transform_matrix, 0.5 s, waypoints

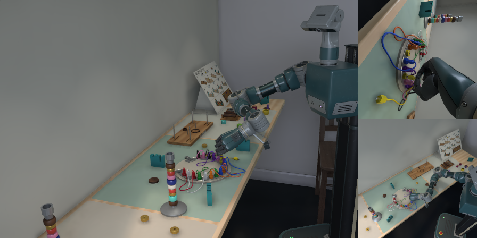R 551 9 49, 49 -56 -67, 77 64 2, 0, tips 17 39 107, 19 50 108, 7 44 67, -10 41 60, -22 40 54. Base. Camera 937 1401 699, -15 -94 -32, -98 18 -6
matrix: -0.421 0.765 0.487 0.551 0.518 0.643 -0.563 0.009 -0.745 0.015 -0.667 0.049; gripper: 0.000; thumb: 0.017 0.039 0.107; index: 0.019 0.050 0.108; middle: 0.007 0.044 0.067; ring: -0.010 0.041 0.060; little: -0.022 0.040 0.054
base: 0.000 0.000 0.000

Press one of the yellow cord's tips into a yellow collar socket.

matrix: -0.424 0.766 0.483 0.550 0.517 0.643 -0.565 0.008 -0.744 0.010 -0.669 0.040; thumb: 0.022 0.066 0.086; index: 0.025 0.026 0.086; middle: 0.007 0.045 0.063; ring: -0.010 0.043 0.056; little: -0.022 0.042 0.051
